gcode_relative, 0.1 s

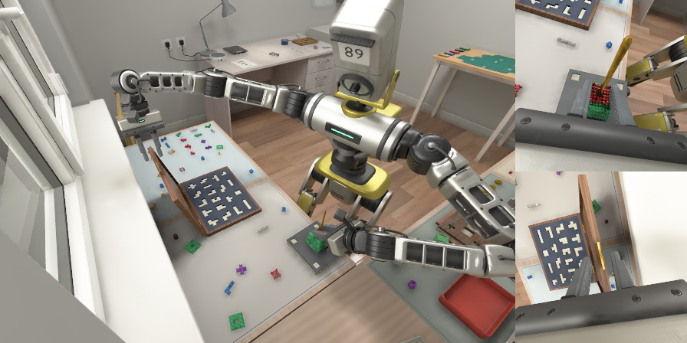R 541 -375 293, 8 29 -95, 97 -26 0, 30. L 287 84 98, -15 -77 -61, -98 19 0, 27. Base. Camera 763 273 759, -54 -52 -66, -69 72 0

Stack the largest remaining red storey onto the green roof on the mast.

T2 G91 G1 X0.0 Y0.1 Z-0.8 A0.0 B0.0 C0.0 S19.6
